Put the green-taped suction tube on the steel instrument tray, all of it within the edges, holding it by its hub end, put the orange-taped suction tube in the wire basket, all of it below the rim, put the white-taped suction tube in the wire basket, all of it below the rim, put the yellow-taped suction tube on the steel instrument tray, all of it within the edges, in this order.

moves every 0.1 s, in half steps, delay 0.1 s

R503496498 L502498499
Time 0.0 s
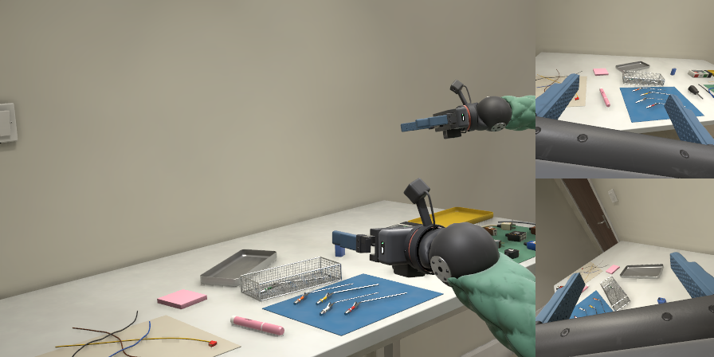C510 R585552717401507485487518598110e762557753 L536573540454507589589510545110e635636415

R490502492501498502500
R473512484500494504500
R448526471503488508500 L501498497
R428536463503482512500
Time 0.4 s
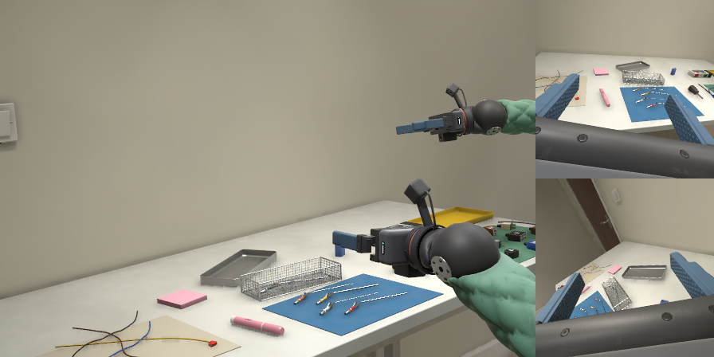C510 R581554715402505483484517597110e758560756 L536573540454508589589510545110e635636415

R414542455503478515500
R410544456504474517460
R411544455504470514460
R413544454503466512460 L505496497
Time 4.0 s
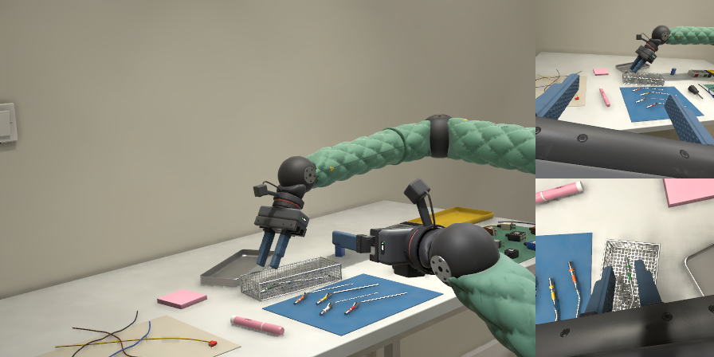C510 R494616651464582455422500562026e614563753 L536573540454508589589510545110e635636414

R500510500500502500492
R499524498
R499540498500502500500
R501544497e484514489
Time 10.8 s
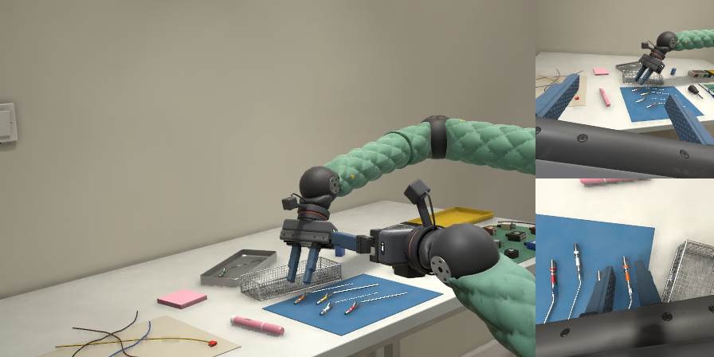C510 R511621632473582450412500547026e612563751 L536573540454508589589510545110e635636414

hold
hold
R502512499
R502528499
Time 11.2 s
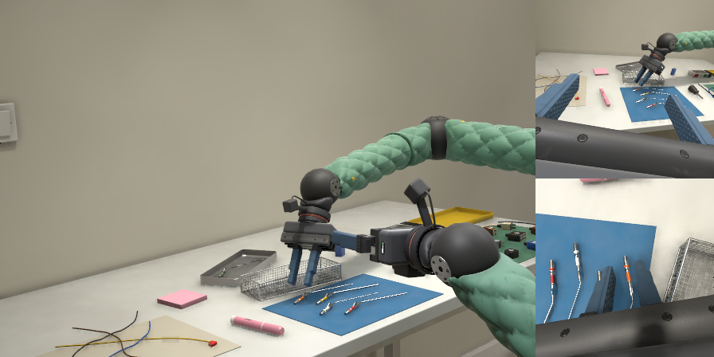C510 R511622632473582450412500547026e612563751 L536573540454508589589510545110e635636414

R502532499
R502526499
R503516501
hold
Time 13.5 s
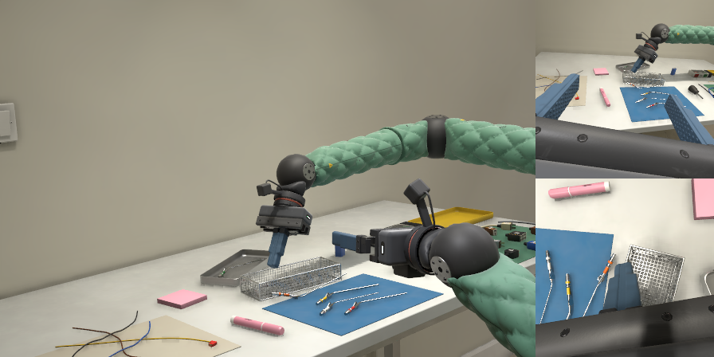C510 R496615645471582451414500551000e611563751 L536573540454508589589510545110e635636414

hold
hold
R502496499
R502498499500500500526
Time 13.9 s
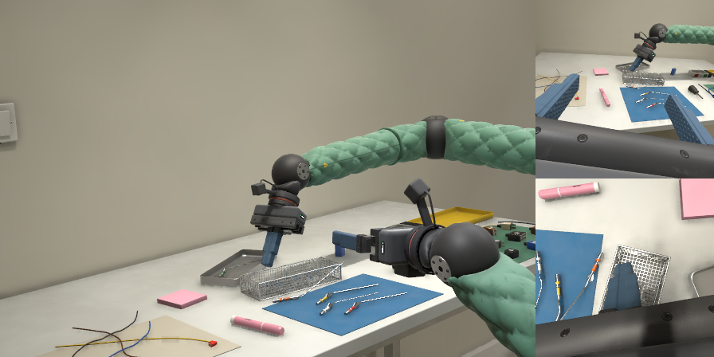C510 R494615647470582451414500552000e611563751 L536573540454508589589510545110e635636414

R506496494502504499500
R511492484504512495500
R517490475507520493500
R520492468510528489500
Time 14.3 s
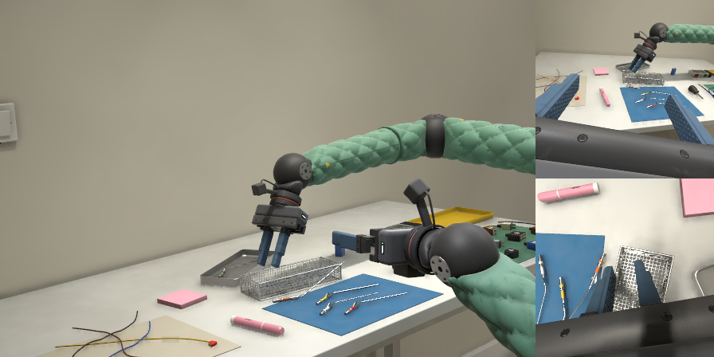C510 R495614645470584454418501557026e611562750 L536573540454508589589510545110e635636414

R520494468511532488500
R518498472511534488500
R519504474511536488500
R517508475512536485500e460476464
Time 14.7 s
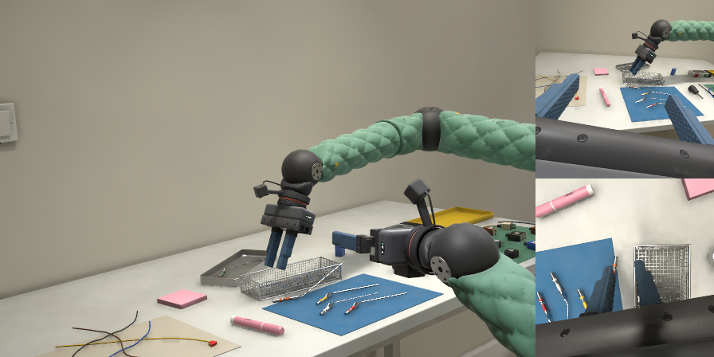C510 R499614639468589468433502575026e606557747 L536573540454508589589510545110e635636414

R516516478512534485500e458478461
R514522481511534488500e457486459
R510528489510530489500e463494464
R506528494508522490500
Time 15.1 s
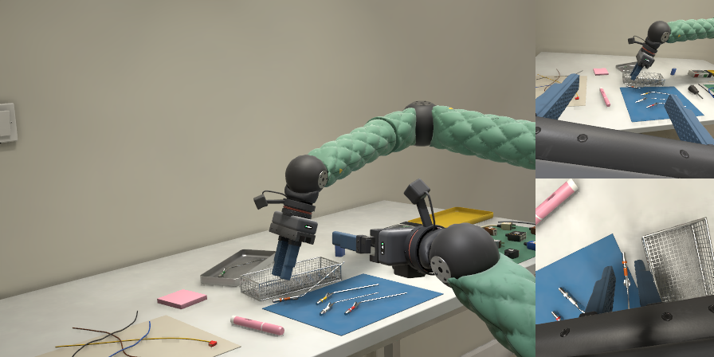C510 R502619634471594484454501589026e600552740 L536573540454508589589510545110e635636414

R503520498506514494500
hold
hold
R503500501
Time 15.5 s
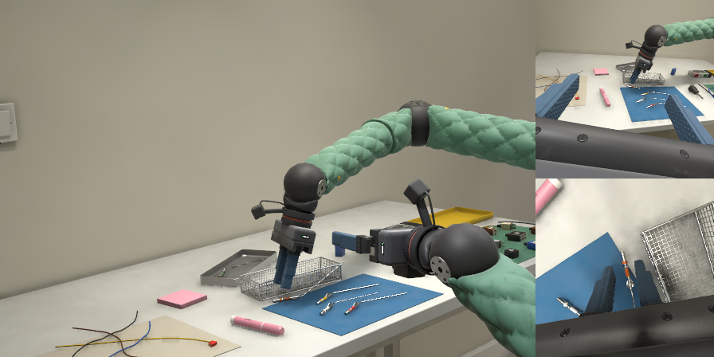C510 R502622634473596489462500593026e596551737 L536573540454508589589510545110e635636414

R503514501
R503528501
R503532501
R503526501
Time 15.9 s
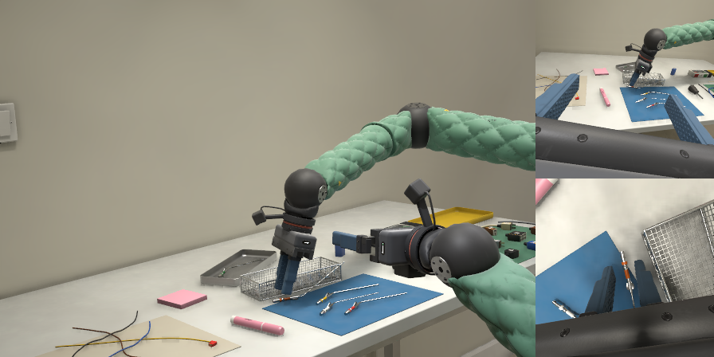C510 R502627634473596489462500593026e596553737 L536573540454508589589510545110e635636414

R503514501
hold
hold
R502496499500500500474
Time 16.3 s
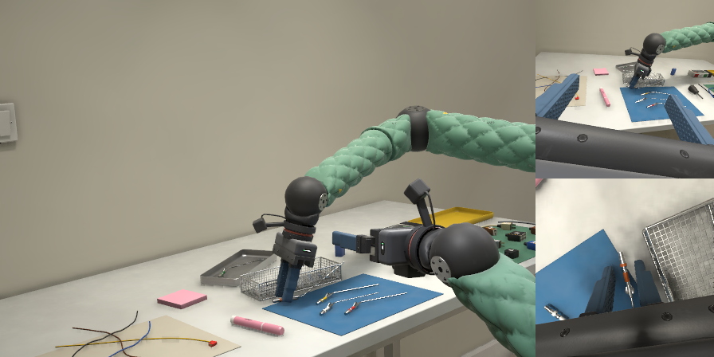C510 R502630634473596489462500592026e596555737 L536573540454508589589510545110e635636414

hold
hold
hold
hold
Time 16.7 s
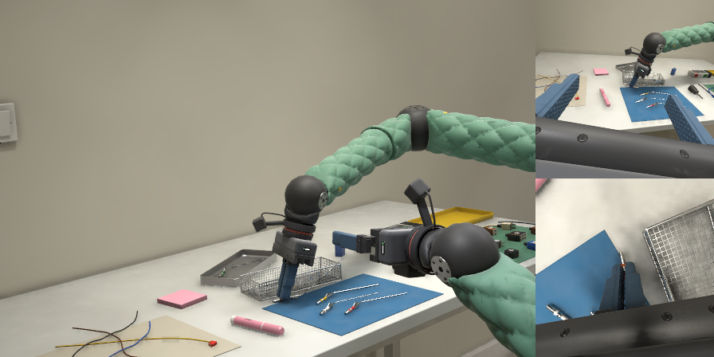C510 R502629634473596489462500592004e596554737 L536573540454508589589510545110e635636414

hold
R501482502503498501500
R500462504508496505500
R497448509514488510500e497470492
R493448514521482515500
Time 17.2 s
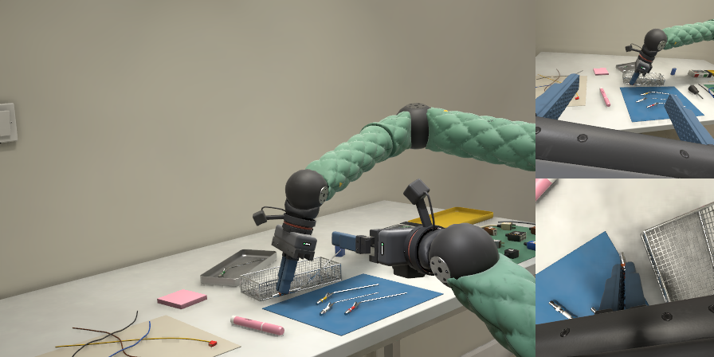C510 R502624634471595491460496592004e596553737 L536573540454508589589510545110e635636414

R488456522526480519500
R486468526526478519500
R482478528526478519500
R481484529526478519500
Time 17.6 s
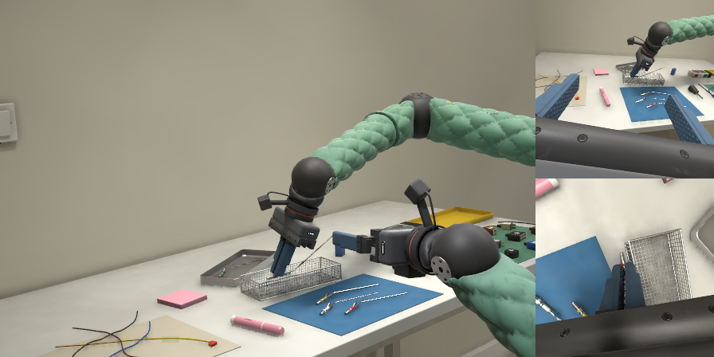C510 R499617639460591503448474582004e597547737 L536573540454507589589510545110e635636414

R482486531526478519500
R481490534526480519500
R479492537526478519500
R477496538525480517500e505496504
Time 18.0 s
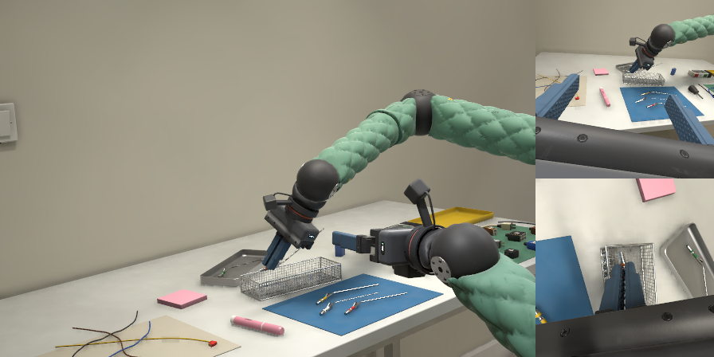C510 R494615646447584513441452565004e599545738 L536573540454508589589510545110e635636414

R479502535520484516500
R484506527515488512500
R493506514509492506500
R499500506
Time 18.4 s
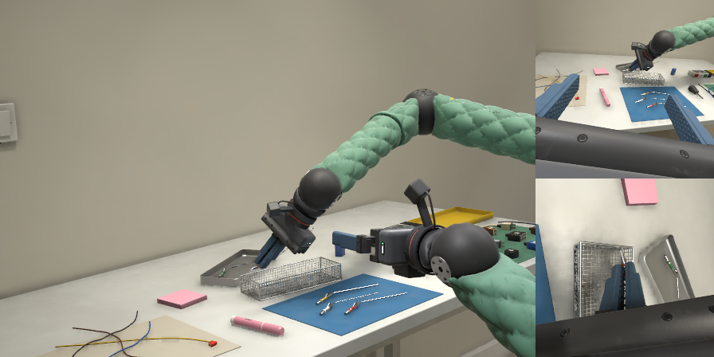C510 R490616652437576517440439552004e601545740 L536573540454508589589510545110e635636414

hold
hold
R502510499500498500500
R502524499500496500500
R503540501498494501500
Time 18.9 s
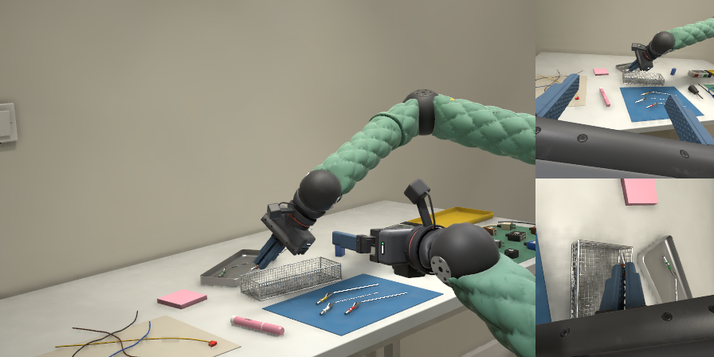C510 R490617652437576517439438550004e601545740 L536573540454508589589510545110e635636414

R503546501498492501500
R503538501e488516493
R502524499500498500510
R502510499500500500509
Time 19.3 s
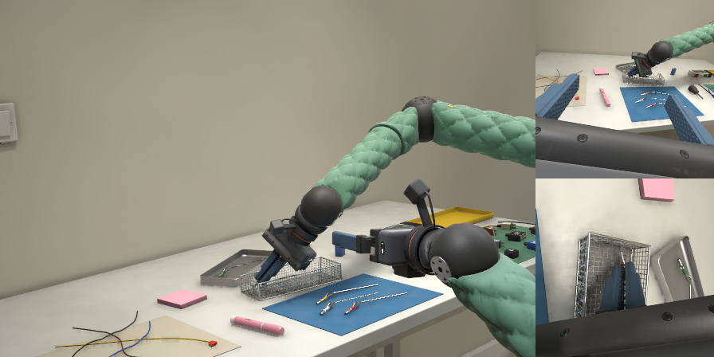C510 R490626652436576514437439548004e601549741 L536573540454508589589510545110e635636414

hold
hold
hold
hold
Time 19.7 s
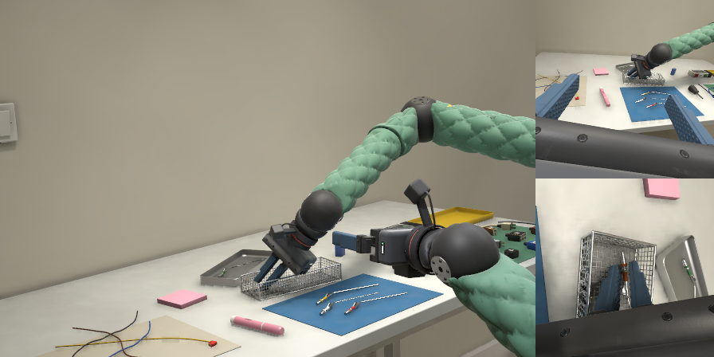C510 R490627652436576514437439548013e600550740 L536573540454508589589510545110e635636414

hold
hold
R503476501
R505454497
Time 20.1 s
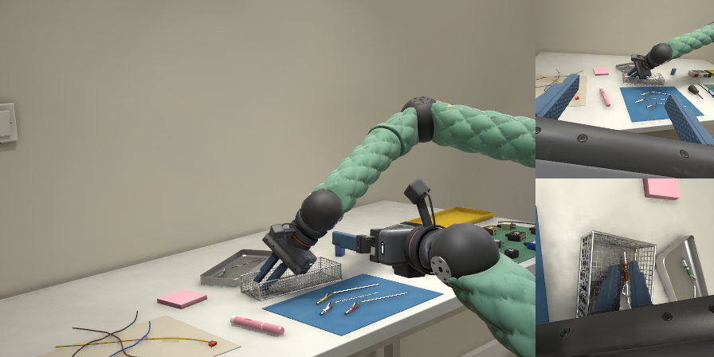C510 R490627652436576514437439548013e600550740 L536573540454508589589510545110e635636414

R519432481490494495500
R536430463477490491513e520480513
R547450451472488490500
R551474443468486487500
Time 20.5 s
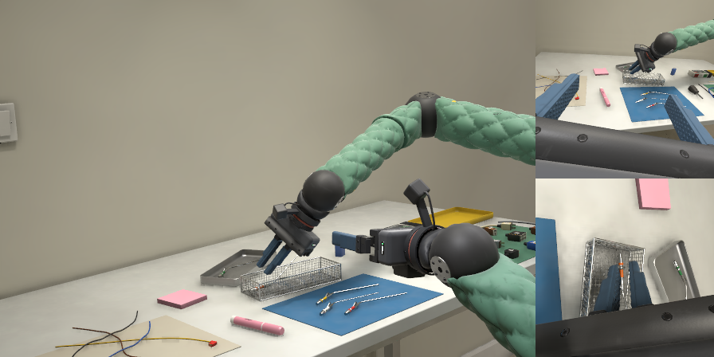C510 R494616649438579506434444550013e604546743 L536573540454508589589510545110e635636414

R551496443467484486500
R549502447467484486500
R547506448467486486500
R547508448467486486500e505522508
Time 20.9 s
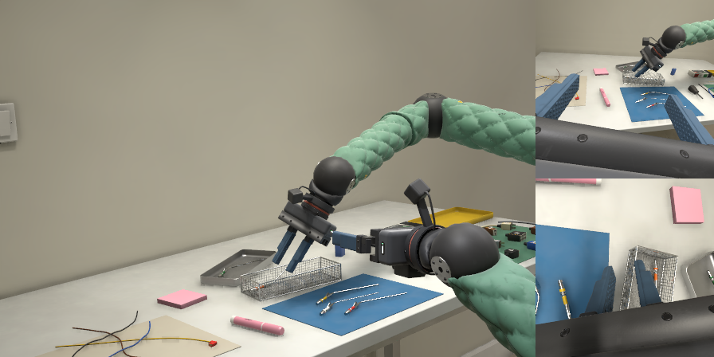C510 R504614637446582481424463553026e609549747 L536573540454508589589510545110e635636414

R547510448467484486500
R549512447467484486500
R553516442467486486500
R555520441468486487500
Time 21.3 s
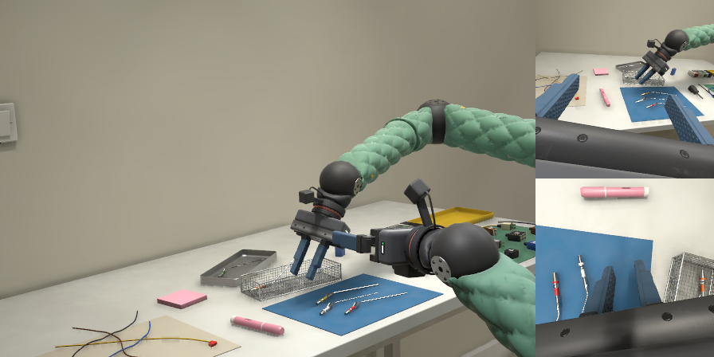C510 R513616626458580457416483551026e611554750 L536573540454508589589510545110e635636414

R547522448475488490500
R537522462483492492500e491520497
R521512477491496497500
hold
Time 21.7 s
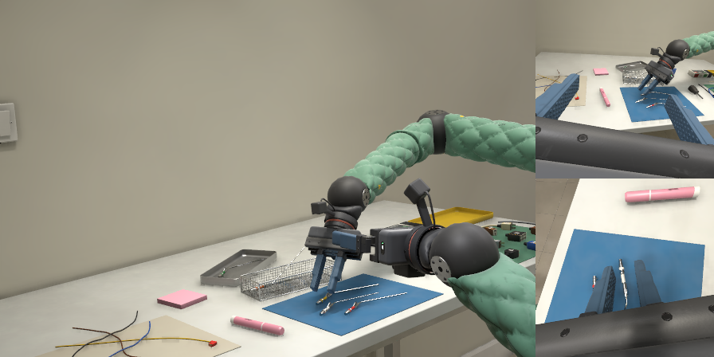C510 R522621615468574441411499546026e611559750 L536573540454508589589510545110e635636414

hold
hold
hold
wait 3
R489488512500504500491
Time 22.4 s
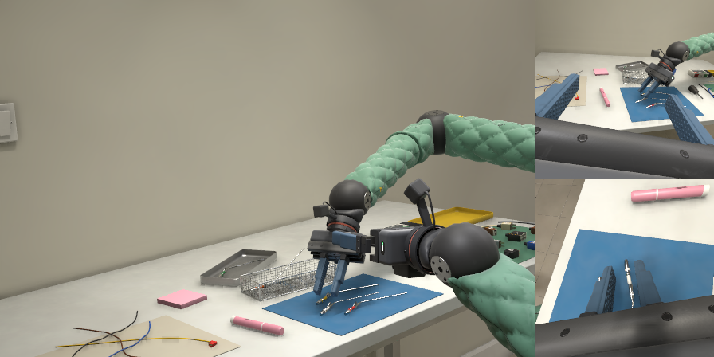C510 R523621614468573439411500546026e611560750 L536573540454508589589510545110e635636414

R472478527500510500500
R452474550501520502500
R437478564501530502500
R431482570501536502500
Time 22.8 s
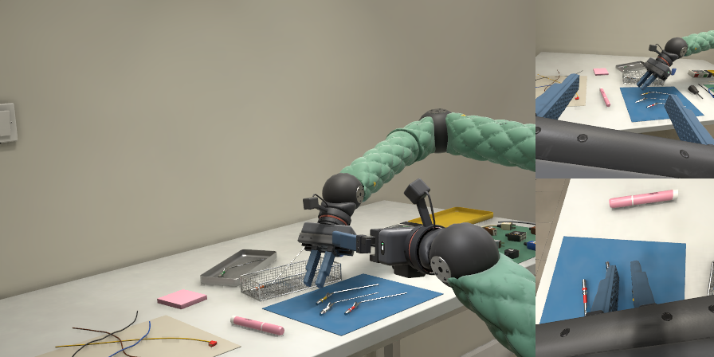C510 R515618622462573443416499555017e613559752 L536573540454508589589510545110e635636414

R433486567502536503500e499490498
R432488565502538503500e495488496
R431490566502540503500e491492494
R430494569502538503500e487498491
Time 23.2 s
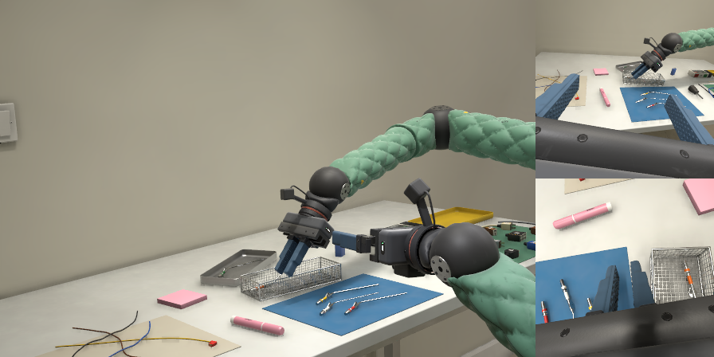C510 R501616636447573456434498575017e615557753 L536573540454508589589510545110e635636414

R430496569502534503500
R442500558502526503500
R461506542501516502500
R480504520501508502500
